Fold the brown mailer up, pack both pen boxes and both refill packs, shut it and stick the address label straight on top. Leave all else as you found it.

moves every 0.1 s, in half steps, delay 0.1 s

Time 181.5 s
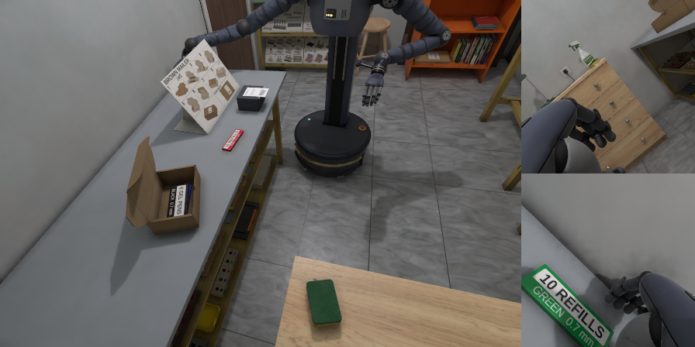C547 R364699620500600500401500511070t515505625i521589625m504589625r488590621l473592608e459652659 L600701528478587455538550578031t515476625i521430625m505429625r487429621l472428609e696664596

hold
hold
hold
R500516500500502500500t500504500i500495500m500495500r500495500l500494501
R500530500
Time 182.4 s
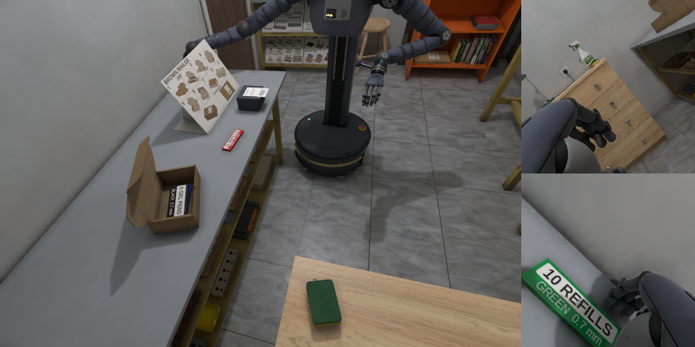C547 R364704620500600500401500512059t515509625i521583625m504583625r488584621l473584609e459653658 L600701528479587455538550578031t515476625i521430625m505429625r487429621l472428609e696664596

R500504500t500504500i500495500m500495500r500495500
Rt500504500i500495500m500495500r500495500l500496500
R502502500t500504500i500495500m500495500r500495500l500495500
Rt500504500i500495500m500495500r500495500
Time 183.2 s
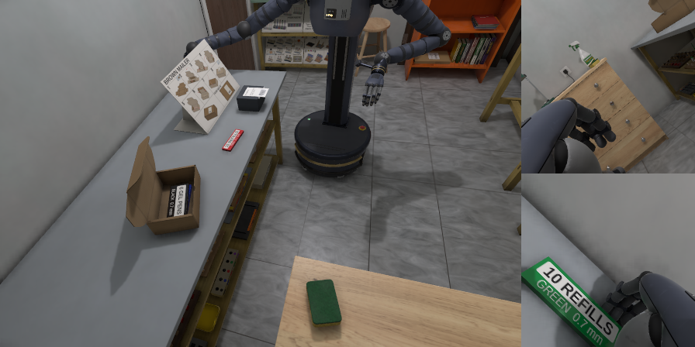C547 R365704620500600500401500512040t515517625i521573626m504570626r488570621l473571609e459654657 L600701528478587455538550578031t515476625i521430625m505429625r487429621l472428609e696664596

R500504500t500512498i500494499m500498499
Rt501522496i500489498m500497498
Rt502527494i500486497m500494498r500497499
Rt502524494m500493498r500496499
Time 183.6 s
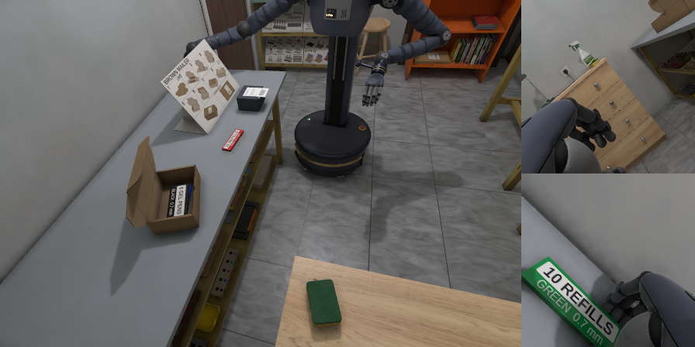C547 R364704620500600500401500512037t515519624i521573626m504571625r488568622l473568609e459654657 L600701528478587455538550578031t515476625i521430625m505429625r487429621l472428609e696664596

R502502502t501524494i500484496m500491498l500499500 L500498498498500500500
R504492508t501524494 L498484494492500504500
R506480520 L494468490484500508500
R513478546 L494462488480500510500
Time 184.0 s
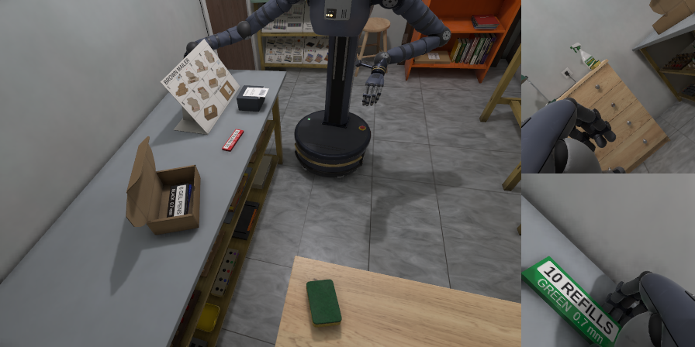C547 R365704621500600500401500512036t516520624i521572626m504570626r488567621l473567609e459654659 L600700528477585453537552577031t515476625i521430625m505429625r487429621l472428609e696665597

R521486572 L494462488478500510500
R526492585 L494462486478500510500
R528494587 L494466486480500508500
R534496585500494500500 L496480490488500506500
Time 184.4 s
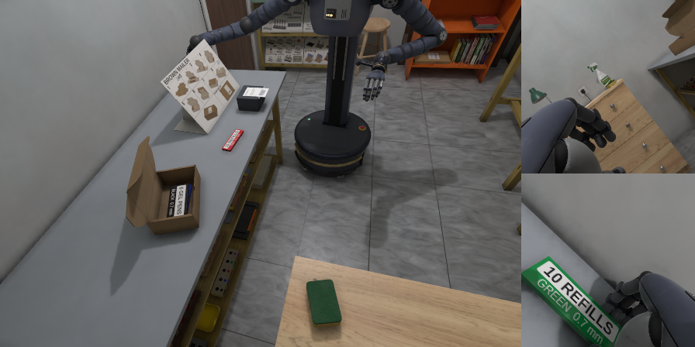C547 R370701637500600500401500512036t516519624i521572625m504569626r488567621l473567609e465654678 L598690524471574439533568566031t515476625i521430625m505429625r487429621l472428609e694668603

R546498581500486498500
R567498569500472498500
R587496556500458500500e580512588
R601496542502448500500
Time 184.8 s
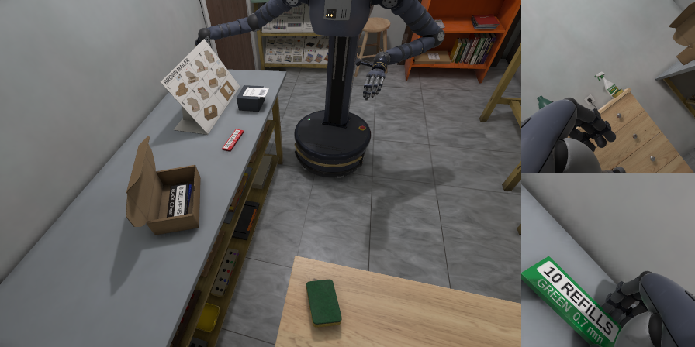C547 R382700653500600500400500496036t516519624i521572625m504569626r488567621l473567609e479657696 L598688523470571436531571564031t515476625i521430625m505429625r487429621l472428609e693668604

R607496528502444500500
R610498510500444498500
R610500492498446498500
R607502470498452498500
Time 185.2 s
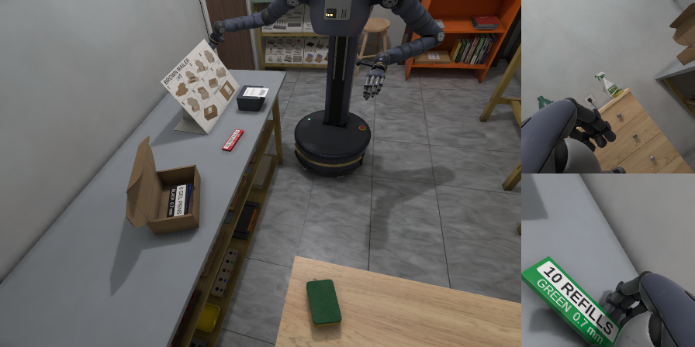C547 R405699658499600501410500457036t516519624i521572625m504569626r488567621l473567609e498656710 L598688523470571436531571563031t515476625i521430625m505429625r487429621l472428609e693668604

R603502452500458498500t500525493e554512517
R599504438500464498500e544526499
R593506430498466498500e534522497
R591506428498468498500
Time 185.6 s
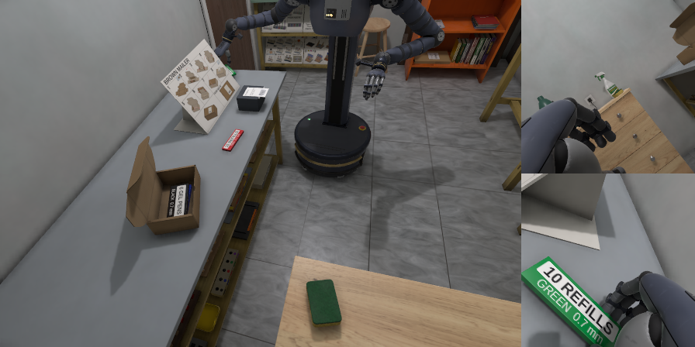C547 R425699650499600501425500434036t516520624i521572625m504570626r488567621l473567609e507659712 L598688523470571436531571564031t515476625i521430625m505429625r487429621l472428609e693668604

R591506428500468496500
R591504428500468498500
R591504428500468498500
R591504430498470498500
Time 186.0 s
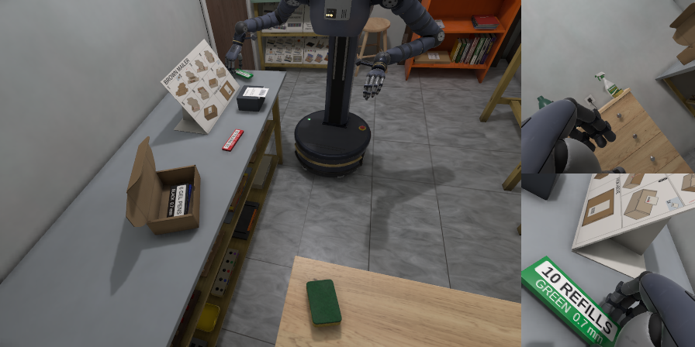C547 R447700632499600501445500416036t515520624i521572625m504570626r488566621l473567609e511660712 L598688523470571436531571564031t515476625i521430625m505429625r487429621l472428609e693668603

R585502436498472498500
R553502461500482498500
hold
R500500498
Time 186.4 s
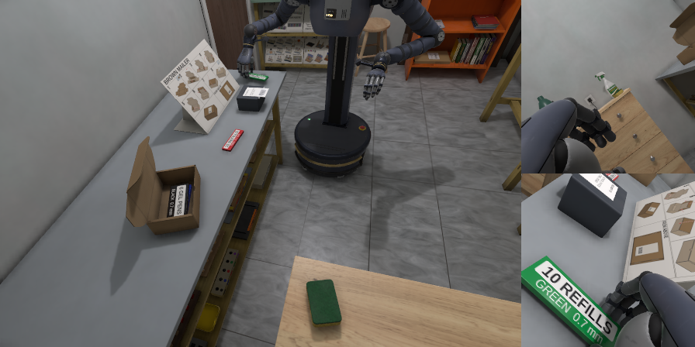C547 R461700622500600501460501409036t515520624i521572625m504570626r488566621l473567609e510661711 L598688523470571436531571564031t515476625i521430625m505429625r487429621l472428609e693668603

R498500500498500500500
hold
hold
R500498500 L500498500
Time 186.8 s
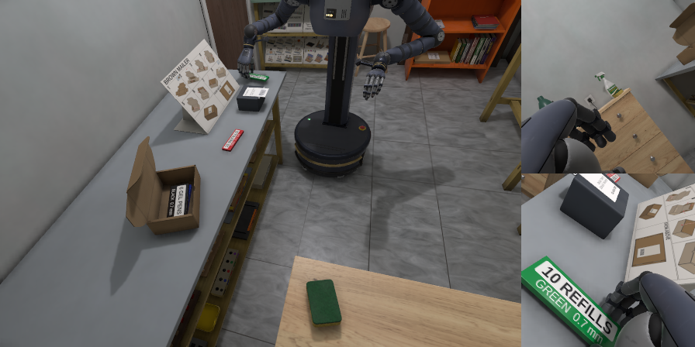C547 R461700621499600500460500408036t515520624i521572625m504570626r488566621l473567609e511661711 L598688523470571436531571564031t515476625i521430625m505429625r487429621l472428609e693668603

R500492500e500492500 L500490500e504488494
R500478500t499524494m501491497e500478500 L500478500e502474494
R500462500e500464500 L500464500e502462498
R500450500e498458500 L502452500e502456498
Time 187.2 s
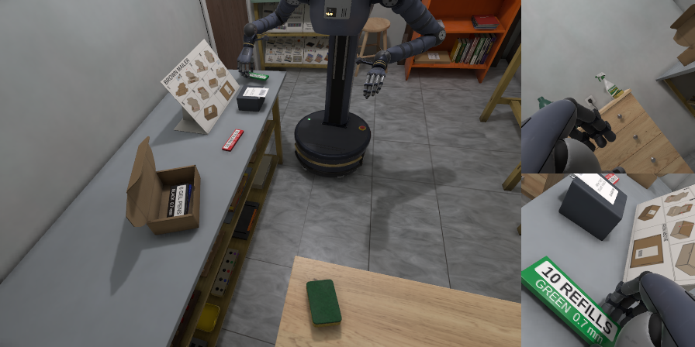C547 R461698621500600500460500409036t515520624i521572625m504570626r488566621l473567609e511659711 L598686523470571436531571563031t515476625i521430625m505429625r487429621l472428609e694665603

R500448500e496456500 L500448500e502456496
R500452500e498458500 L500454500e502458496
R500458500e500460500 L500458500e500460500
R500462500e500460500 L500462502e500460502
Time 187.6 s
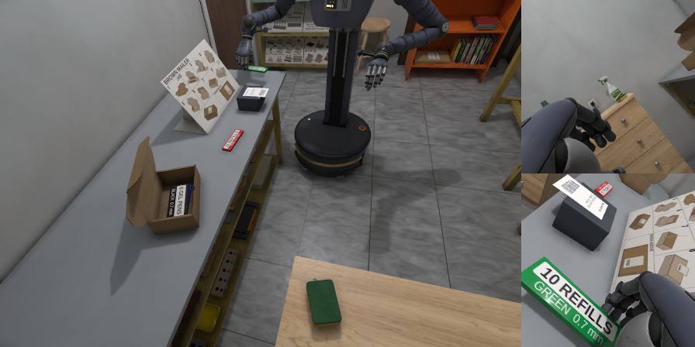C547 R461686621500600500460500409036t514519624i521571625m504570626r488566621l473567609e510648711 L598674523470571436531571564031t515476625i521430625m505429625r487429621l472428609e694654602

R502462500e500460500 L500462502e500460502
R500462500t501525494i499486497r501496499e500460500 L500462500e500460500
R500460500e500460500 L500460500e500460500
R500464500e502460500 L500464500e498462502
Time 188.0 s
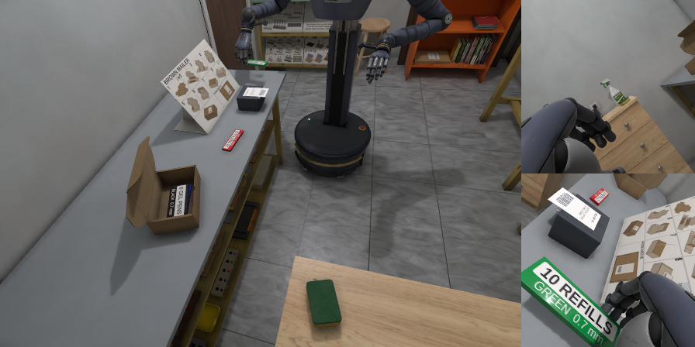C547 R461679621500600500460500409036t514519624i521571625m504570626r488566621l473567609e510641711 L598666523470571436531571564031t515476625i521430625m505429625r487429621l472428609e694647602

R500476500e504466498 L500476500e496468506
hold
hold
hold
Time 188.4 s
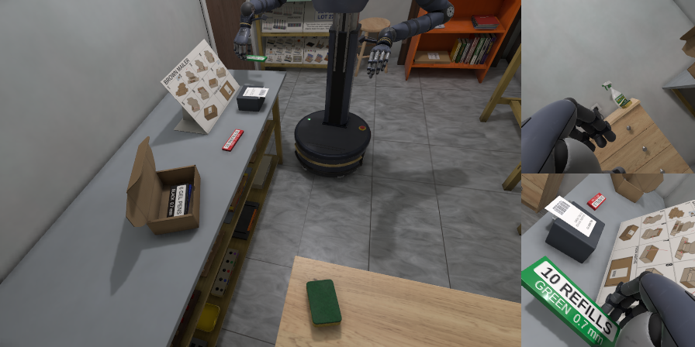C547 R461674621500600500460500408036t514519624i521571626m504570626r488565621l473567609e511635711 L598661523470571436531571564031t515476625i521430625m505429625r487429621l472428609e694641603

hold
Rt502525494r500498500
B502500502
B512500513
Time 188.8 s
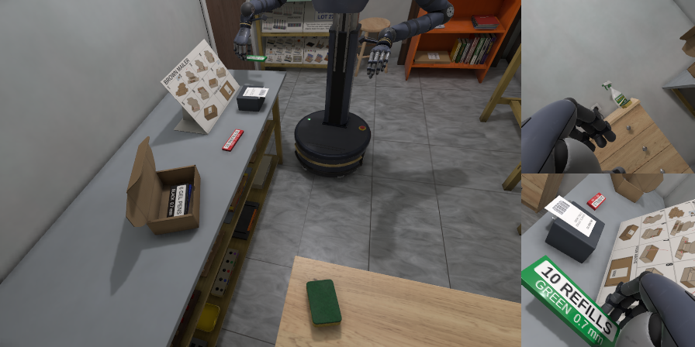C547 R461674621500600500460500409036t514519624i521571626m504570626r488565621l473567609e511635711 L598661523470571436531571564031t515476625i521430625m505429625r487429621l472428609e694641603

B527501530
R498502492 B541502546
L498506488 B549502553
L502504492 B550502553
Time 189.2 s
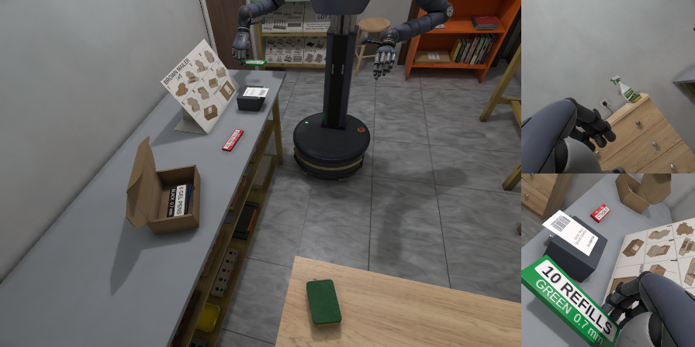C547 R459674596500600500469500405036t515519624i521571626m504570626r488564621l473567609e497635686 L605661513477571433525571566031t515476625i521430625m505429625r487429621l472428609e692641601

R502498500 B544502548
B532501536
B516500517
R500498508t503525494m500491496 L498496506 B506500503
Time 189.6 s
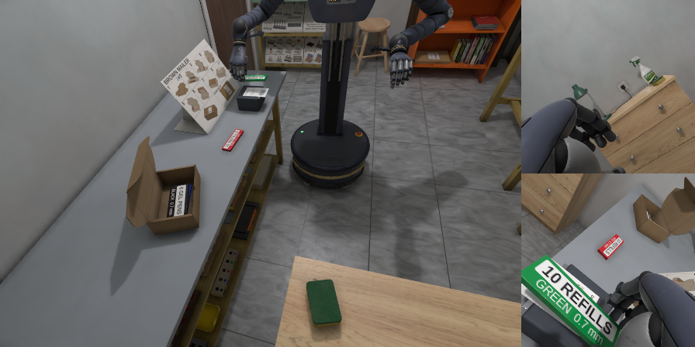C547 R460674563500600501481501402036t515519624i521571626m504570626r488564621l473567609e487635662 L616662499485571431516570569031t515476625i521430625m505429625r487429621l472428609e691640599

R500498510 B507500498
B515500499
B524500500
B531500500
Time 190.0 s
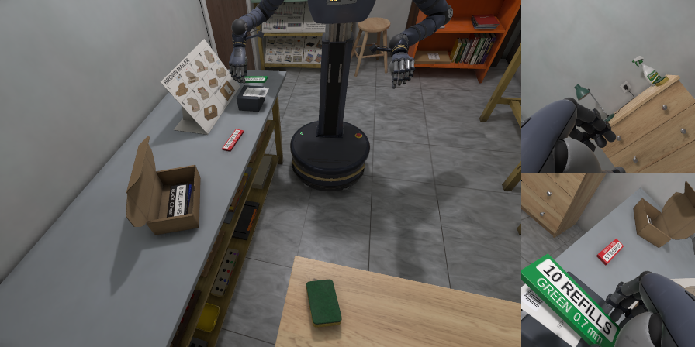C547 R459673561499600500481499402036t516519624i521571626m504569625r488564621l473567609e487635657 L614661496485570431516571569031t515476625i521430625m505429625r487429621l472428609e689641593

B537500500
B543500500
L500498502 B549500500
B555500500
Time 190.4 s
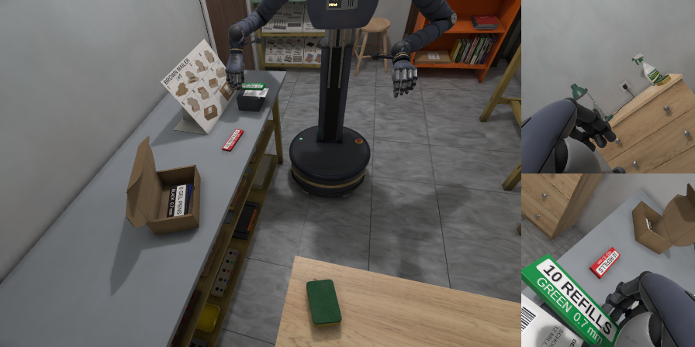C547 R456673544500600500481500402036t516519624i521571626m504569625r488564621l473567609e483635639 L611661478485571431516571569031t515476625i521430625m505429625r487429621l472428609e686641575

B559500500
B563500500
B566500500
B569500500
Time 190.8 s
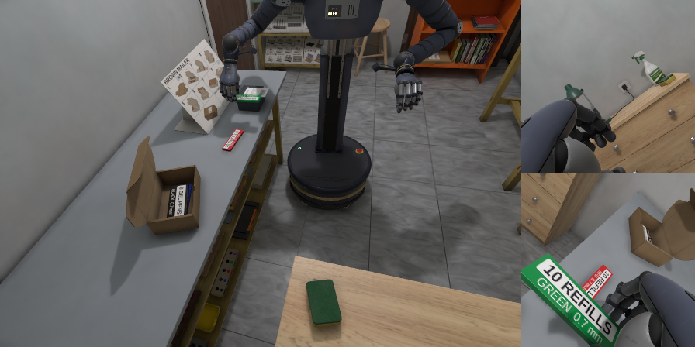C547 R451674521500600500481500402036t516519624i521571626m504569625r488564621l473567609e480635619 L607661456485571431516571569031t515476625i521430625m505429625r487429621l472428609e682641555

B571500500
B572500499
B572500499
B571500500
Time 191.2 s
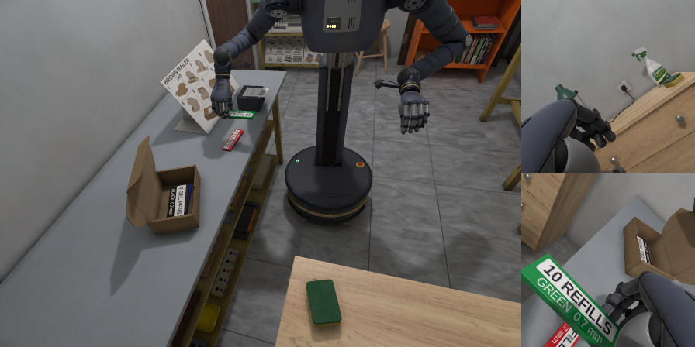C547 R445674487500600500481500402036t516519624i521571626m504569625r488564621l473567609e472635581 L600661421485571431516571569031t515476625i521430625m505429625r487429621l472428609e675641517

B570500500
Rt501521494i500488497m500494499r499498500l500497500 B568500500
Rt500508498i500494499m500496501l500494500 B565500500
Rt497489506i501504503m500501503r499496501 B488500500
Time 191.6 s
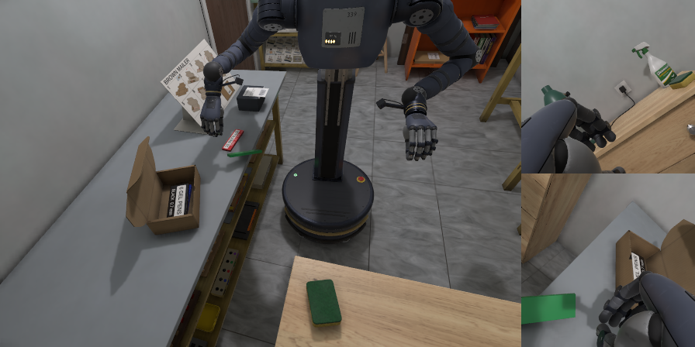C547 R440674460500600500481500402001t518544619i520557622m504561622r488563621l473566609e468635559 L595661395485571431516571569031t515476625i521430625m505429625r487429621l472428609e671641494

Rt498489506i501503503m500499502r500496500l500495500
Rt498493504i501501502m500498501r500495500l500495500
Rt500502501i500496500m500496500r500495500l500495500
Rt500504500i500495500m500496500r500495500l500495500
